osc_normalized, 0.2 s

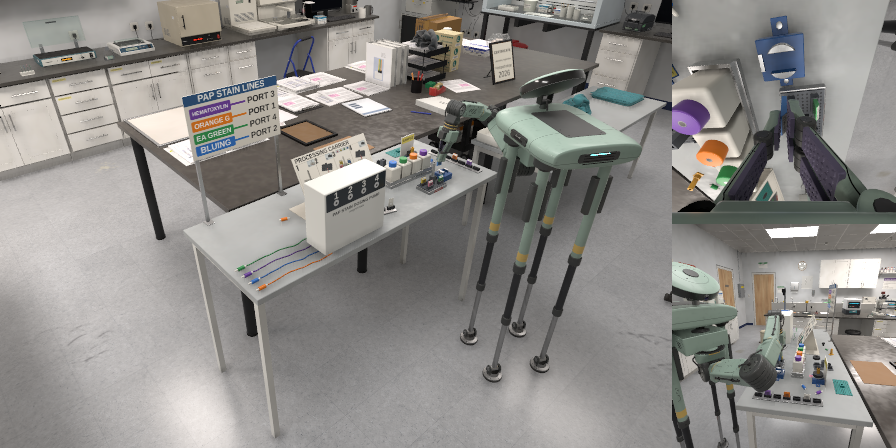R 379 333 1015, -5 22 -97, -93 -37 -3, 6. Base. Camera -1585 1237 2023, 82 -16 -55, -20 -98 -1

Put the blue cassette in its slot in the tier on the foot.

[-0.066, 0.080, -0.074, 0.000, 0.052, 0.142, 1.00, 0.000, 0.000, 0.000]
